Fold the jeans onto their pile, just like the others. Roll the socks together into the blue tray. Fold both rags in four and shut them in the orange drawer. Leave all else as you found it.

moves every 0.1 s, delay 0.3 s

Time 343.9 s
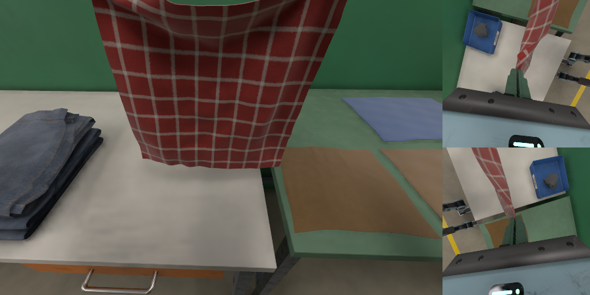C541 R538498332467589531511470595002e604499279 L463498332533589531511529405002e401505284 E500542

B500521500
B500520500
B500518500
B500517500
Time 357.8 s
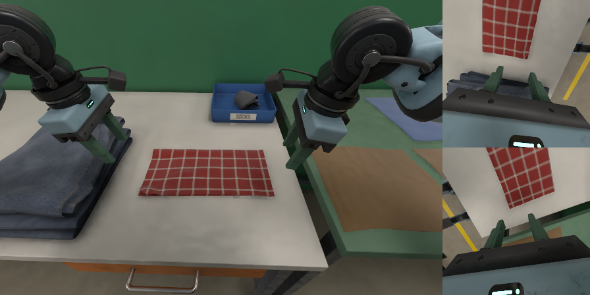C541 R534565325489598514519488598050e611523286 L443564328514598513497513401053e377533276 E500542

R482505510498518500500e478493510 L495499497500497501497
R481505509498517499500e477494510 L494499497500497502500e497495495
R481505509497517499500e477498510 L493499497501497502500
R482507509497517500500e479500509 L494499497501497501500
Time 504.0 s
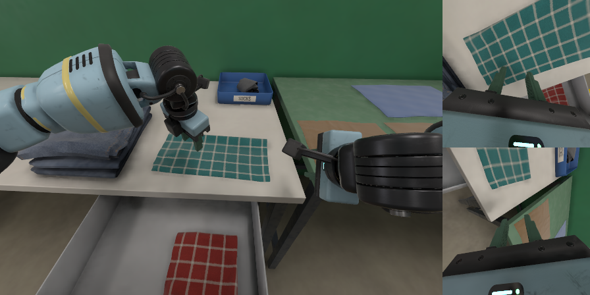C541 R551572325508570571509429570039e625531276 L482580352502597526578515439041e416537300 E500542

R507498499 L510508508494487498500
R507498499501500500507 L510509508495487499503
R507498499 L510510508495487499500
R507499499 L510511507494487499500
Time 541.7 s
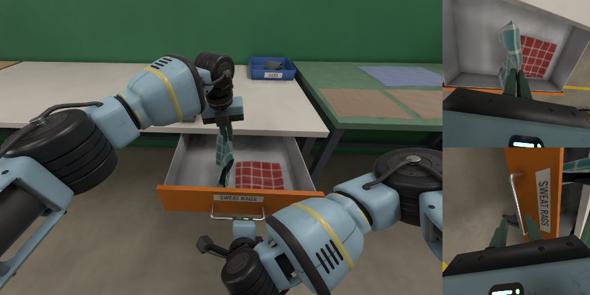C541 R513622313503569573503427568036e580559300 L508585365520598508598480494005e449542302 E500542

L520500500500501495500
L520501499501500495500
L520501499501500495500
L521501499500500495500
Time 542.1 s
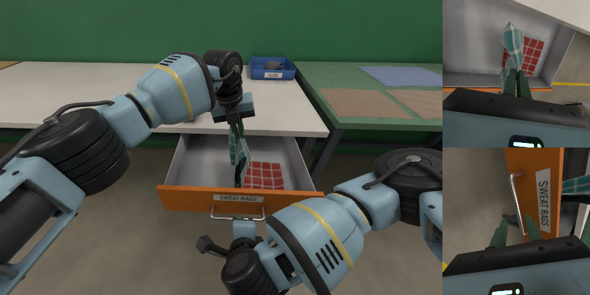C541 R513622313503569573503427568036e580559300 L517584365528596507596472493005e455542301 E500542

L521502499500500495500
L520503499501501496500
L512502500501501497500
hold
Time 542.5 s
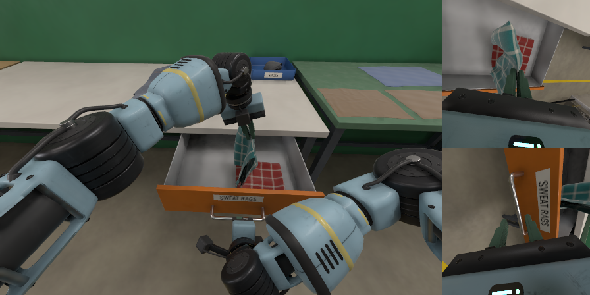C541 R513622313503569573503427568036e580559300 L526584365535593508594466493005e461543300 E500542

L500500500
hold
hold
hold
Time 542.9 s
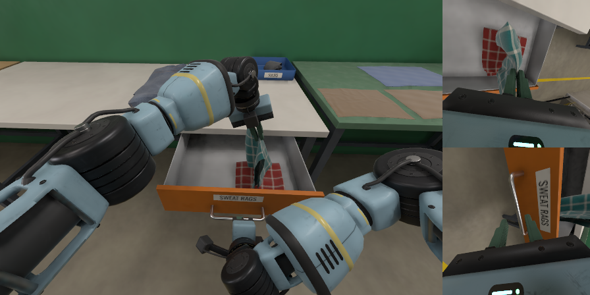C541 R513622313502569573503427568036e580559300 L530585365538592508592463492005e462543299 E500542

hold
hold
hold
hold
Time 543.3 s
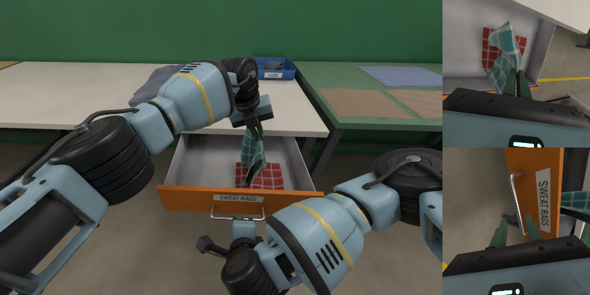C541 R513622313502569573503427568036e580559300 L530585364538592508592463492005e462543299 E500542

hold
hold
hold
hold
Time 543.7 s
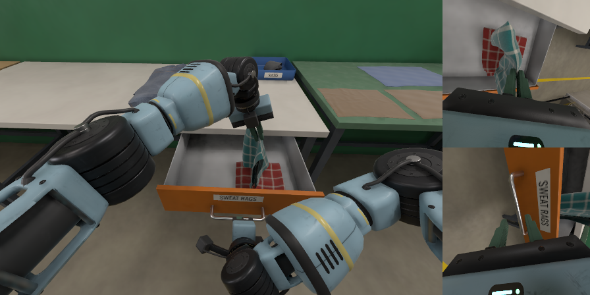C541 R513622313502569573503427568036e580559300 L530585364538592508592463492005e462543299 E500542

hold
hold
hold
hold
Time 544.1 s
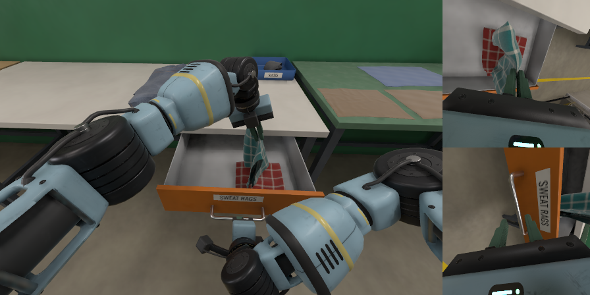C541 R513622313502569573503427568036e580559300 L530585364538592508592463492005e462543299 E500542

hold
hold
hold
hold
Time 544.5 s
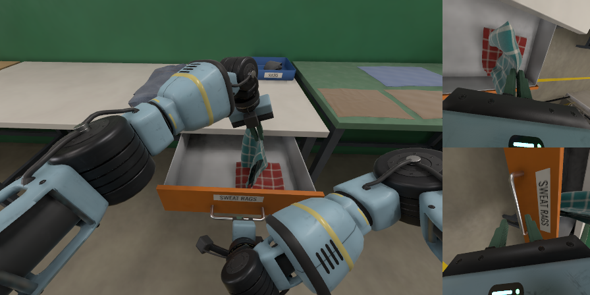C541 R513622313502569573503427568036e580559300 L530585364538592508592463492005e462543299 E500542

hold
hold
hold
hold
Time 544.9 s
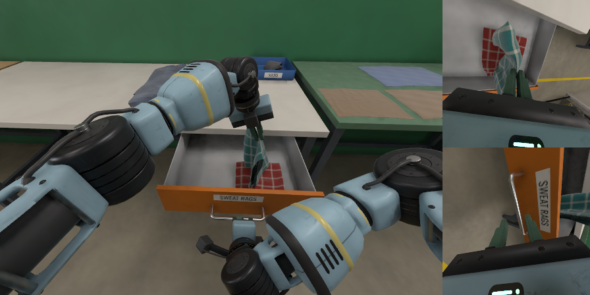C541 R513622313502569573503427568036e580559300 L530585364538592508592463492005e462543299 E500542

hold
hold
hold
hold
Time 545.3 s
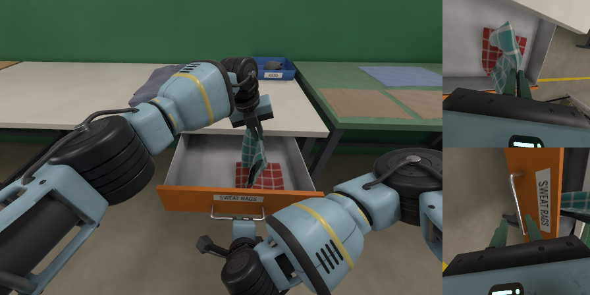C541 R513622313502569573503427568036e580559300 L530585364538592508592463492005e462543299 E500542

hold
hold
hold
hold
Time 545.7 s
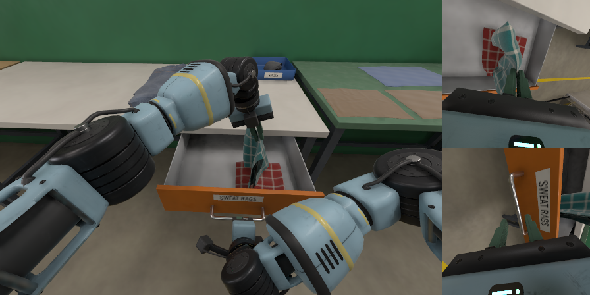C541 R513622313502569573503427568036e580559300 L530585364538592508592463492005e462543299 E500542

hold
hold
hold
hold
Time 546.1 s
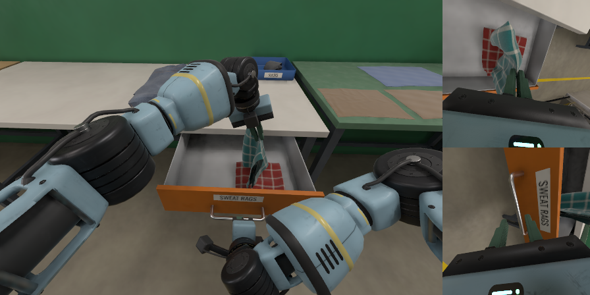C541 R513622313502569573503427568036e580559300 L530585364538592508592463492005e462543299 E500542

hold
hold
hold
L487499501
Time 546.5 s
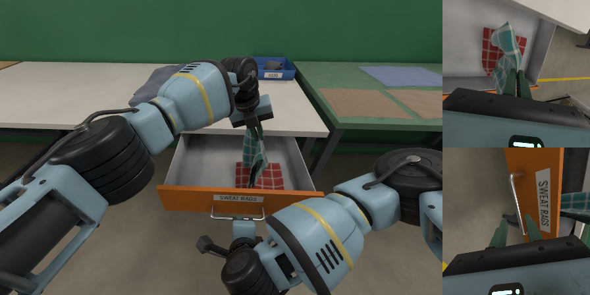C541 R513622313502569573503427568036e580559300 L530585364538592508592463492005e462543299 E500542

L473498502499500501500
L465498502
L468498501498500501500
L469499501
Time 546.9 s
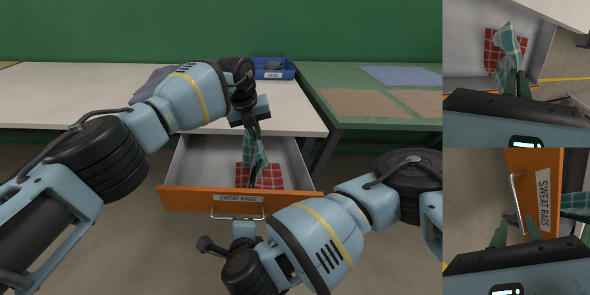C541 R513622313502569573503427568036e580559300 L524585365537592508593463492005e456544301 E500542

L470499501499500501500
L470500501499500501500
L471500501
L472500501499500501500
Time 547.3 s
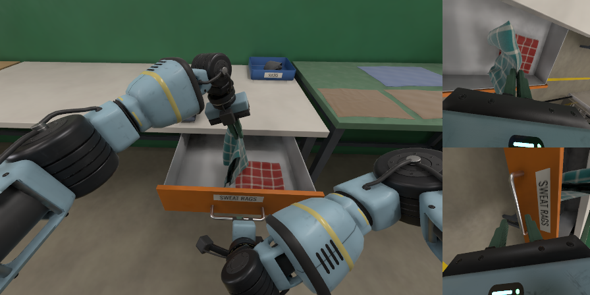C541 R513622313502569573503427568036e580559300 L511584365536593507593465493005e443545303 E500542

L472500501498500501500
L472500501
L472500502499500501500
L472500502499500501500
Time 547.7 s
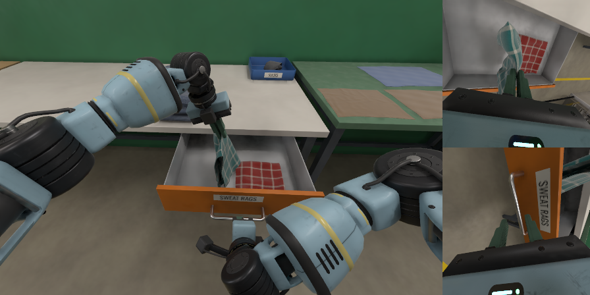C541 R513622313502569573503427568036e580559300 L499584366535594505594466494005e434546303 E500542

L471501502499500501500
L471502501499500501500
L473502501499500501500
L475502501499499501500
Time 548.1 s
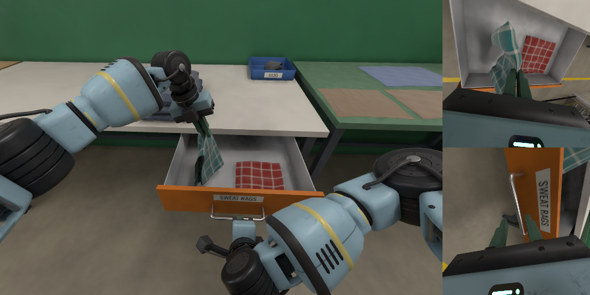C541 R513622313502569573503427568036e580559300 L486584366533594504594467494005e425547302 E500542

L477502501499500501500
L481503501499500501500
L484503500499500501500
L487504500499500501500
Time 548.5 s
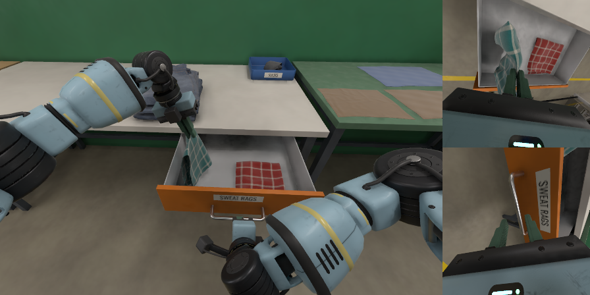C541 R513622313502569573503427568036e580559300 L475585367532595503595468495005e419547300 E500542

L490505501
L492506501
L493507500
L494508500
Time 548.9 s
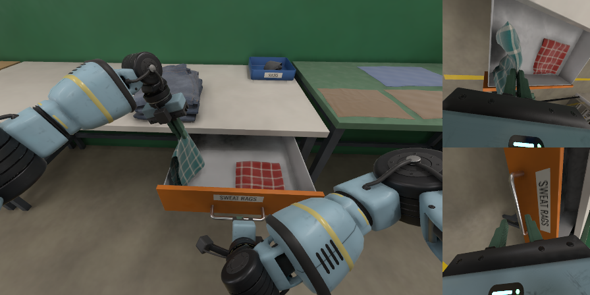C541 R513622313502569573503427568036e580559300 L470587367531595502595469495005e416548300 E500542

L496507500
L498504500
L500502500
hold
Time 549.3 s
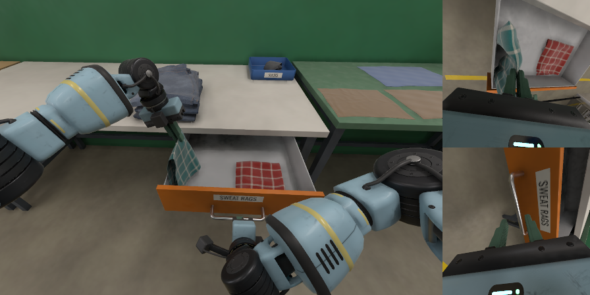C541 R513622313502569573503427568036e580559300 L467590367531595502595469495005e414549299 E500542

hold
hold
hold
hold
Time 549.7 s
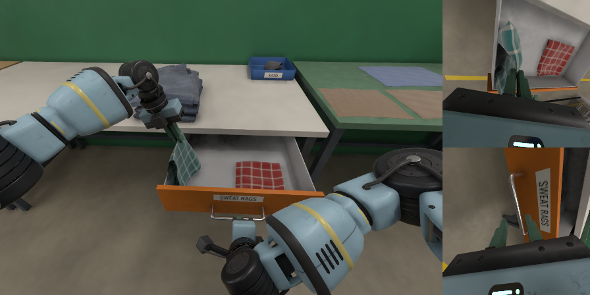C541 R513622313502569573503427568036e580559300 L467591367531595502595469495005e414550299 E500542

hold
hold
hold
hold
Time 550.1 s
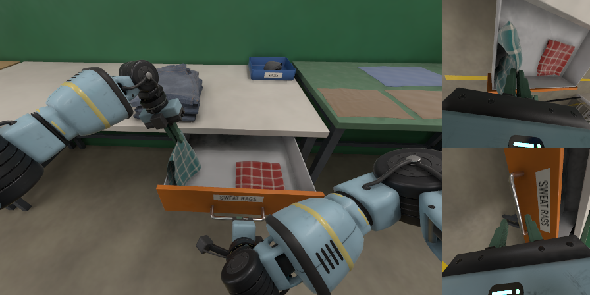C541 R513622313502569573503427568036e580559300 L467591367531595502595469495005e414550299 E500542

hold
hold
hold
hold
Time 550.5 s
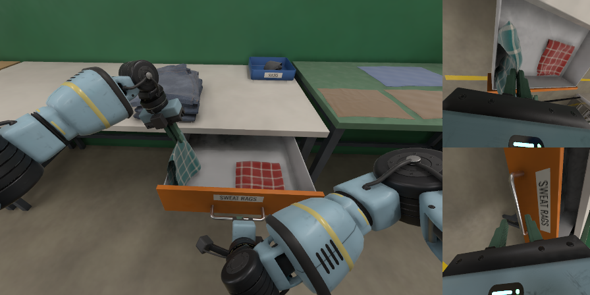C541 R513622313502569573503427568036e580559300 L467591367531595502595469495005e414550299 E500542

hold
hold
L504506500
L508512500500500501500
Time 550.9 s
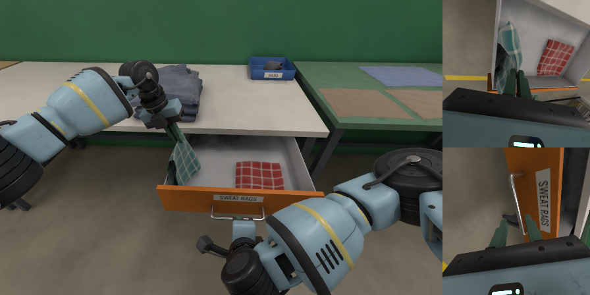C541 R513622313502569573503427568036e580559300 L467591367531595502595469495005e414550299 E500542

L510515499
L510513499
L511511499501500501500
L512510500501500502500
L513509500501500502500
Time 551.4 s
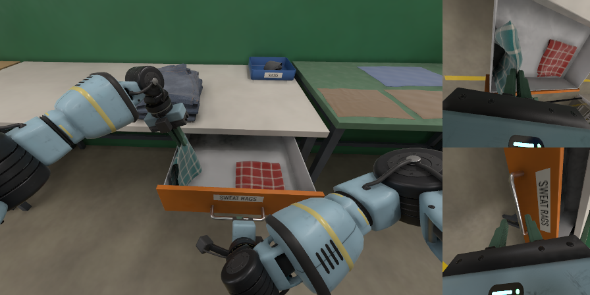C541 R513622313502569573503427568036e580559300 L470595367530595502595470495005e416552299 E500542

L513508499
L514508499501500501500
L515508499501500502500
L516508499502499502500
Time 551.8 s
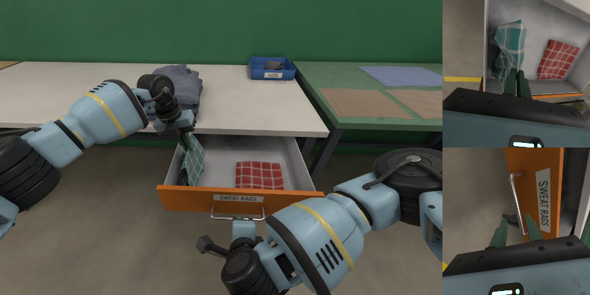C541 R513622313503569573503427568036e580559300 L475600367528596503596473495005e420553300 E500542

L516508500502499503500
L516509500502500503500
L518509499502500503500
L518510499502500503500
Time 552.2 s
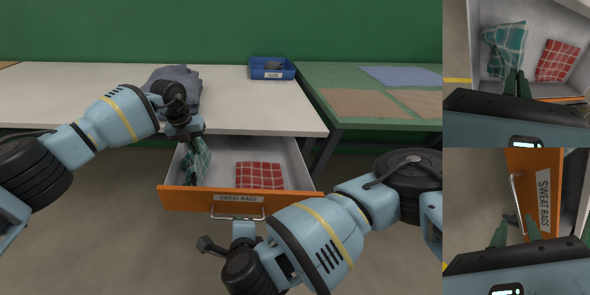C541 R513622313502569573503427568036e580559300 L482603366525597505597475495005e425555301 E500542

L518510499502500503500
L518512499502500503500
L517514499502499504500
L517515499502499504500
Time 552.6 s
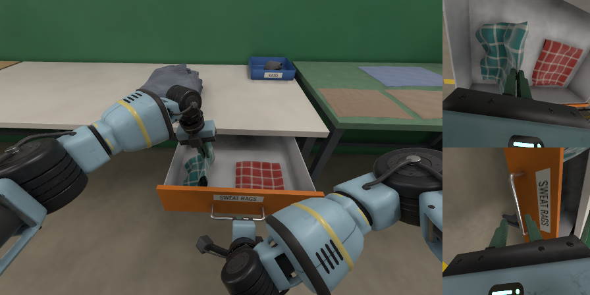C541 R513622313503569573503427568036e580559300 L490607366520598507598480494005e432556302 E500542

L516516499502500504500
L515516499502500503500
L514515500502500503500
L512514500501499503500
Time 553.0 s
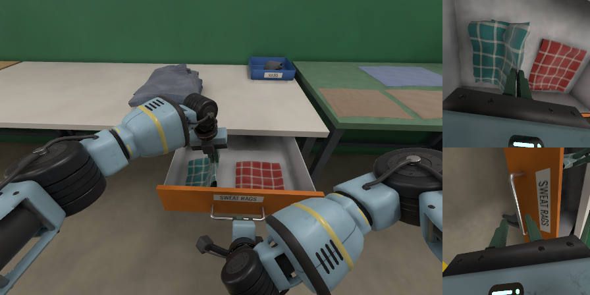C541 R513622313503569573503427568036e580559300 L497614366515598510599486495005e440557301 E500542

L511513499501499503500
L510512499501500503500
L510512499501500502500
L509511500501500502500
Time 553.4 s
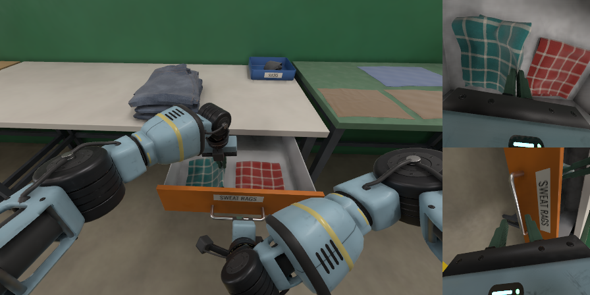C541 R513622313503569573503427568036e580559300 L503620366510599512599490495005e448559300 E500542

L508510500501500502500
L508509499501500503500
L506509499
L504506500
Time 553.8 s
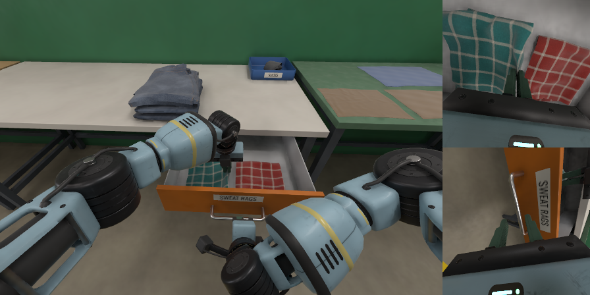C541 R513622313503569573503427568036e580559300 L507625366507599513600494495005e456561299 E500542

L501502500500499501500
L500500500
L499500500500500500500
hold
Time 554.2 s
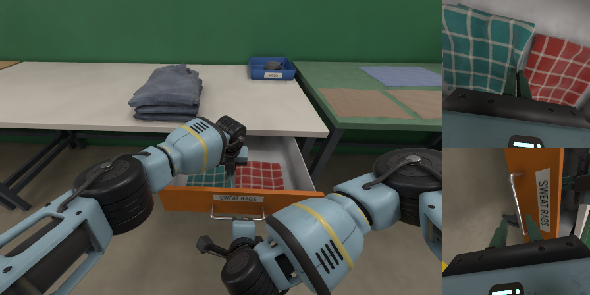C541 R513622313503569573503427568036e580559300 L509628365504599514600496495005e460562298 E500542

L500500500
hold
L500500500500500500515
L501500500
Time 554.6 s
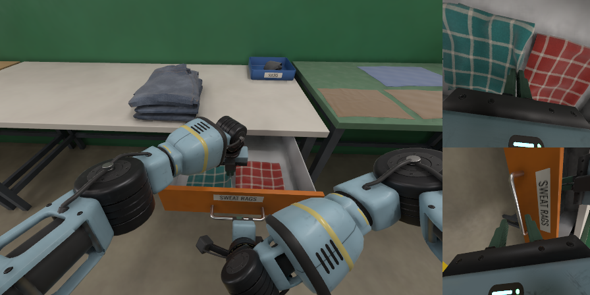C541 R513622313502569573503427568036e580559300 L509628365504599514600496496005e460562298 E500542

L502500500500500500508
L504499500
L505498500500500499500
L506497500
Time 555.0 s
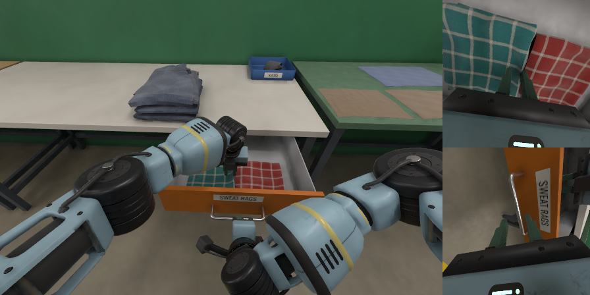C541 R513622313502569573503427568036e580559300 L509628365504599514600496496021e460562298 E500542

L506495500500500499500
L507493500500500499500
L506490500500500499503
L506487500500500499500
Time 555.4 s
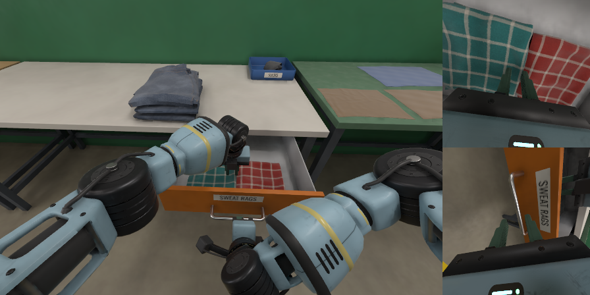C541 R513622313503569573503427568036e580559300 L511627365505599514600495495021e463561297 E500542

L504484500500500499504
L501482500
L498480500500500499504
L496476500
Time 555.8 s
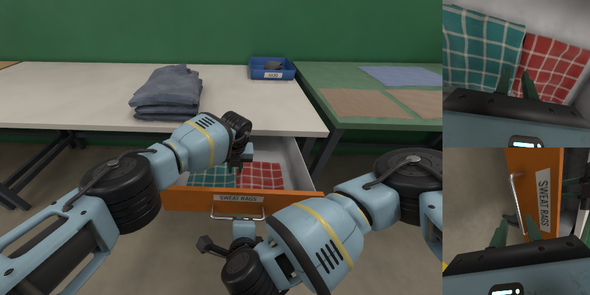C541 R513622313502569573503427568036e580559300 L514622365507599514600494496027e463558298 E500542

L493474500500500500503
L492474501
L491473500499500500504
L487473498500500501500
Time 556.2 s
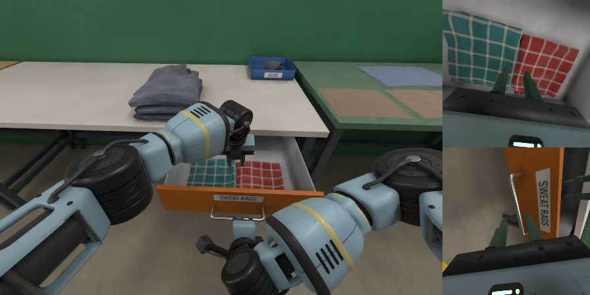C541 R513622313502569573503427568036e580559300 L513613365508599514600493495034e457554300 E500542

L482472496501500501504
L476471492501500501500
L471471489501500501504
L468472486
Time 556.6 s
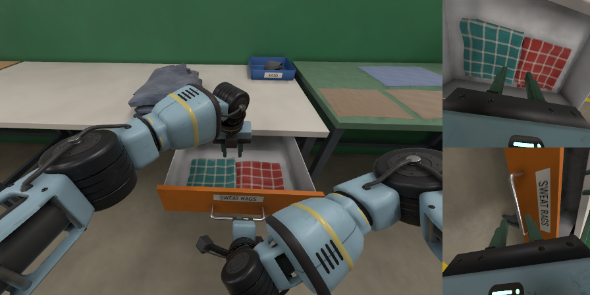C541 R513622313502569573503427568036e580559300 L508601365507599514600494495042e449548302 E500542

L466473484500500501504
L466476485501500501500
L467480485501500501500
L469484486500499501500
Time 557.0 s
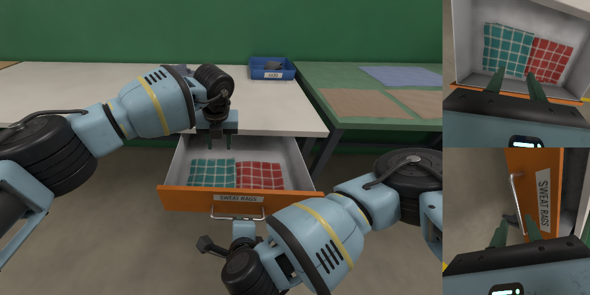C541 R513622313502568573503427568036e580559300 L495589359506599516600495495050e431544303 E500542

L471485487500499501504
L472486488500500501500
L472488488500500501500
L472489488501500501500
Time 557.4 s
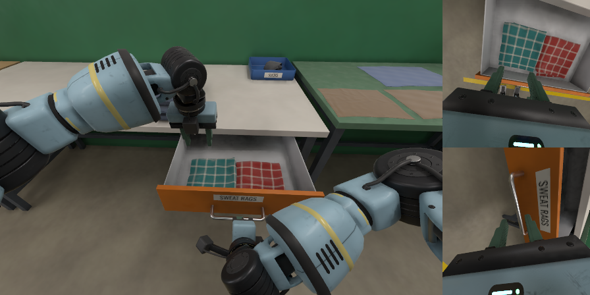C541 R513622313502569573503427568036e580559300 L482580353504598518600497496054e416541300 E500542

L472490487501500501503
L472491487500500501500
L472492488500500501500
L472494488501500501500
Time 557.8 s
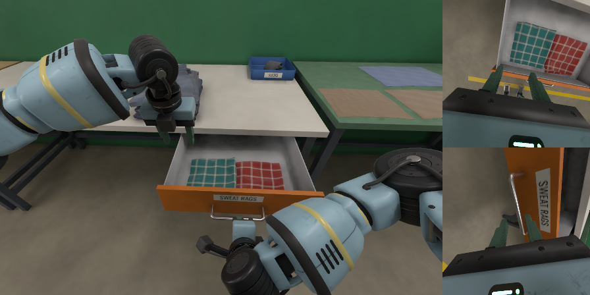C541 R513622313502569573503427568036e580559300 L470575348503598520600498496057e404539295 E500542

L475497488501500501500
L484499492
L495500497499500501505
L500500500
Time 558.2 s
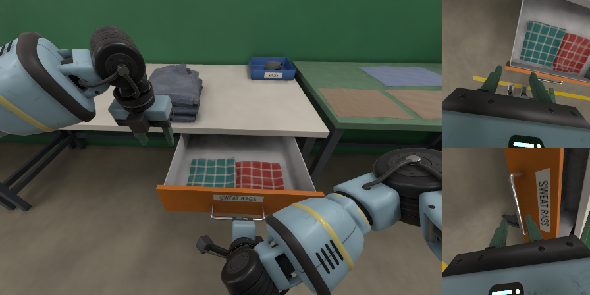C541 R513622313502569573503427568036e580559300 L458572342502598521600499496057e393539290 E500542

hold
hold
hold
hold
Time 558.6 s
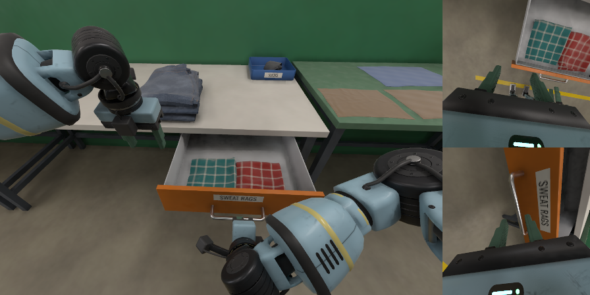C541 R513622313502569573503427568036e580559300 L455572341501598521600500496062e392539289 E500542

R500504506 L501500500500500500503
R500509512
R500512515 L500500501500500500496
R500511514
R500511514 L500500500500500500496
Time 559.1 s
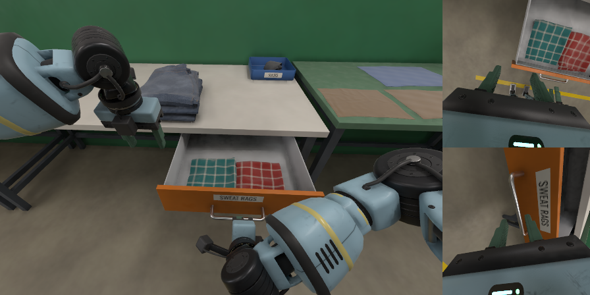C541 R513624315503568573503427568036e580559300 L455572341501598520600500496065e393539289 E500542

R500511514
R500511514
R500510512
R500506507
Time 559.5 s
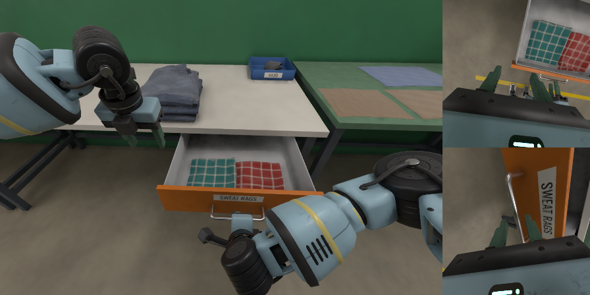C541 R513628321503568573503427568036e580561299 L455572341501598520600500496060e393539289 E500542

R500502503501500500500
hold
R500500500500500500493
hold
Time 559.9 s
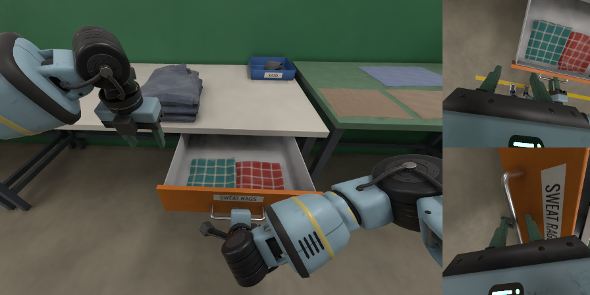C541 R513632325503568573503427568036e580562299 L455572341501598520600500496060e393539289 E500542

R500500500500500500493
hold
R500500500500500500493
hold
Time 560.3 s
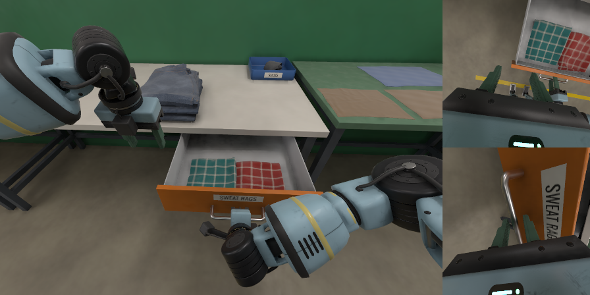C541 R513632326503568573503427568023e580562299 L455572341501598520600500496060e393539289 E500542

R500500500500500500494
hold
R500500500500500500496
hold
